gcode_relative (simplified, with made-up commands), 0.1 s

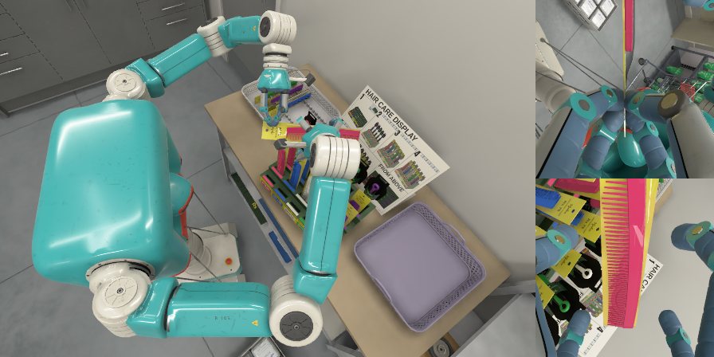R 496 -13 469, 22 68 -70, 80 29 53, 87, tips 0 -50 123, 51 0 123, 0 50 123, -50 0 123. L 410 73 447, -18 -67 -72, 56 -67 49, 0, tips 0 6 122, 6 0 123, 0 -6 122, -6 0 122. Base. Camera 276 -353 981, 14 44 -89, 97 -23 4

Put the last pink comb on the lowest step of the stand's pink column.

T1 G91 G1 X0.0 Y0.0 Z0.0 A0.0 B0.0 C0.0 S87.9
T2 G91 G1 X0.0 Y0.0 Z0.0 A0.0 B0.0 C0.0 S0.5
